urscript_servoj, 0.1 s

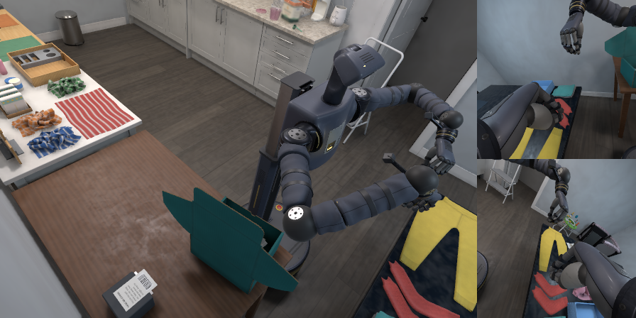R joints 94 54 -62 109 114 -77 -15, 451 -140 392, 3 9 -100, 26 96 9, 0, tips 15 41 124, 22 51 126, 4 49 125, -13 51 121, -28 53 109. L joints 93 67 -77 120 115 -50 5, 441 121 342, -11 -40 -91, -62 74 -26, 0, tips 15 -41 124, 21 -51 126, 4 -50 125, -12 -51 121, -28 -53 109. Torso joints 703. Base. Camera 394 -934 1057, -44 55 -71, 71 70 11
servoj([1.6386, 0.9484, -1.0875, 1.9046, 1.9956, -1.3487, -0.2533]) # right
rq_move(255) # right
set_thumb([0.015, 0.041, 0.124]) # right
set_index([0.022, 0.051, 0.126]) # right
set_middle([0.004, 0.049, 0.125]) # right
set_ring([-0.013, 0.051, 0.121]) # right
set_little([-0.028, 0.053, 0.109]) # right
servoj([1.6226, 1.1611, -1.3455, 2.0982, 2.0012, -0.8673, 0.0870]) # left
rq_move(255) # left
set_thumb([0.015, -0.041, 0.124]) # left
set_index([0.021, -0.051, 0.126]) # left
set_middle([0.004, -0.050, 0.125]) # left
set_ring([-0.012, -0.051, 0.121]) # left
set_little([-0.028, -0.053, 0.109]) # left
set_torso([0.703])
set_base([0.000, 0.000, 0.0000])

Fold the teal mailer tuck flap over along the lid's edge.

set_thumb([0.015, 0.044, 0.123]) # right
set_index([0.021, 0.048, 0.125]) # right
set_thumb([0.016, -0.044, 0.123]) # left
set_index([0.021, -0.048, 0.124]) # left
set_little([-0.028, -0.052, 0.109]) # left
set_base([0.000, 0.000, -0.0264])
